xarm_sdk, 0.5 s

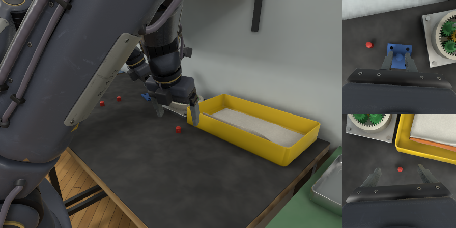R 491 -105 870, 36 10 -93, 25 -97 0, 98. L 628 155 842, 40 -14 -91, -33 -94 0, 32. Base. Camera 60 -515 1144, 64 65 -41, 71 -71 -1
right.set_servo_cartesian([491.4, -105.3, 869.6, -179.7, -21.8, 14.3])
right.set_gripper_position(758)
left.set_servo_cartesian([627.5, 154.8, 841.9, 179.8, -24.9, -19.1])
left.set_gripper_position(246)
base.move(0.0, 0.0, 0.0)

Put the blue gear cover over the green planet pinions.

left.set_servo_cartesian([627.7, 154.1, 842.0, 179.8, -25.0, -19.1])
left.set_gripper_position(0)
